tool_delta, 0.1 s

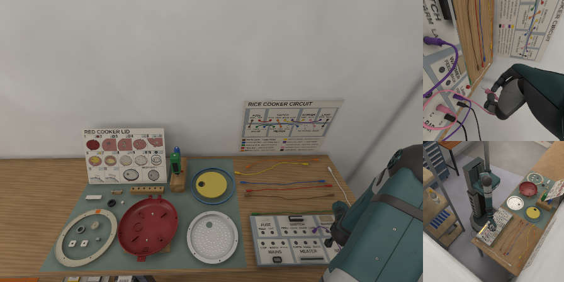R 553 743 382, 77 63 6, -4 -4 100, 1, tips 19 34 107, 19 55 109, 6 45 63. Base. Camera 883, 0 66 75, 100 0 0

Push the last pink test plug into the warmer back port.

R498511499502513512499t500512493i502490494m500500500 B500500500
